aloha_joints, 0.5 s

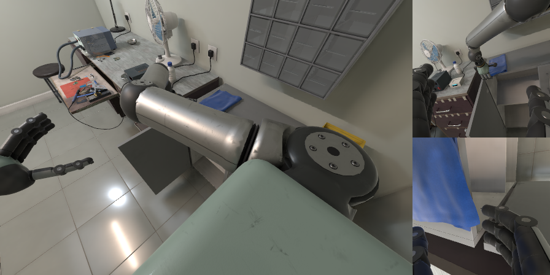R joints 90 -20 107 64 54 24 130, 661 -417 821, 2 -43 -90, 1 90 -43, 81, tips 0 -90 137, 23 10 147, 0 9 147, -23 10 147. L joints 32 46 -20 117 -49 19 128, 528 51 1088, 22 -97 -8, -89 -16 -43, 126, tips 0 76 145, 23 -74 147, 0 -74 147, -23 -74 147. Torso joints 670. Camera 110 -52 1391, 45 -44 -78, -69 -72 0
[0.559, 0.801, -0.346, 2.045, -0.854, 0.328, 2.235, 1.00, 0.000, 0.076, 0.145, 0.023, -0.074, 0.147, 0.000, -0.074, 0.147, -0.023, -0.074, 0.147, 1.572, -0.351, 1.869, 1.115, 0.951, 0.414, 2.272, 0.64, 0.000, -0.090, 0.137, 0.023, 0.010, 0.147, 0.000, 0.009, 0.147, -0.023, 0.010, 0.147, 0.670]

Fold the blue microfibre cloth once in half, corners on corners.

[0.559, 0.801, -0.346, 2.045, -0.854, 0.327, 2.235, 1.00, 0.000, 0.076, 0.145, 0.023, -0.074, 0.147, 0.000, -0.074, 0.147, -0.023, -0.074, 0.147, 1.505, -0.335, 1.856, 1.086, 0.886, 0.410, 2.272, 0.66, 0.000, -0.094, 0.135, 0.023, 0.010, 0.147, 0.000, 0.008, 0.146, -0.023, 0.010, 0.147, 0.670]
